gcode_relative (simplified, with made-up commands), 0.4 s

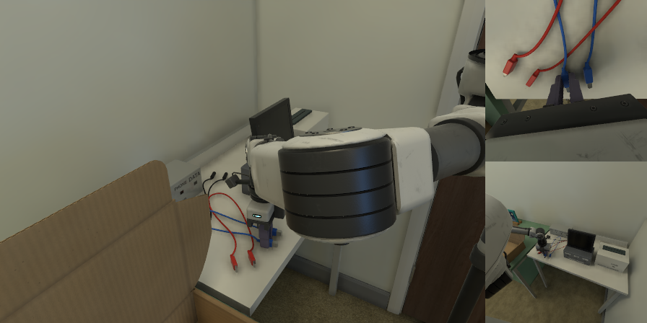R 604 -18 16, -2 1 -100, -4 -100 -1, 12. Base. Camera 456 534 520, 30 -83 -46, -95 -31 -4

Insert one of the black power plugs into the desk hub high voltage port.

G91 G1 X15.7 Y0.5 Z13.5 A0.0 B0.0 C-8.0 S9.7
